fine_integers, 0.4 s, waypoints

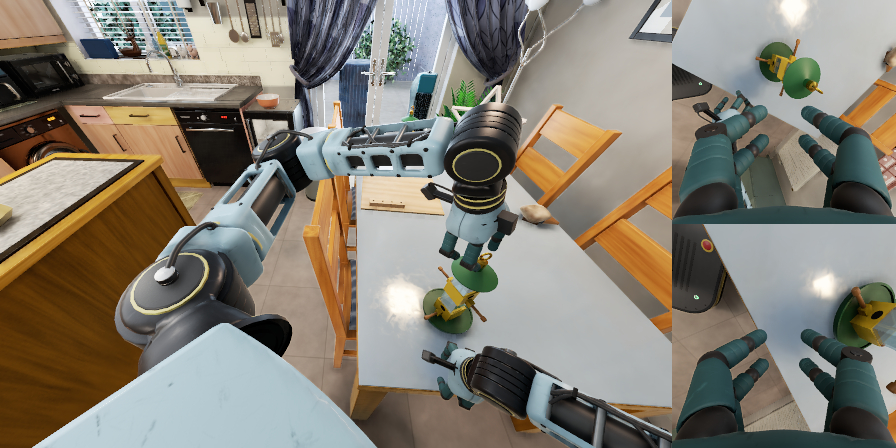R 400 -7 87, 25 13 -96, 86 42 29, 34, tips 19 -25 131, 19 25 131, -19 26 131, -19 -26 131. L 466 96 378, 35 -19 -92, 93 -4 36, 34, tips 18 26 131, 19 -25 131, -19 -25 131, -19 25 131. Base. Head 49 43. Camera 108 63 689, 48 55 -69, 75 -66 0
39960,-744,8655,15753,25191,3724,3446,1871,-2528,13121,1857,2537,13146,-1857,2558,13130,-1857,-2587,13121,46587,9563,37797,20120,18712,1868,3438,1832,2552,13109,1857,-2506,13117,-1857,-2509,13127,-1857,2499,13107,0,0,0,8497,7559

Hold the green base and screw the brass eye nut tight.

39817,-855,8675,15783,25224,3646,3477,1872,-2532,13117,1857,2527,13153,-1857,2618,13119,-1857,-2596,13114,45474,9937,38389,20093,18700,1817,3413,1827,2573,13102,1857,-2567,13100,-1857,-2471,13161,-1857,2544,13058,-18,0,1,8489,7561
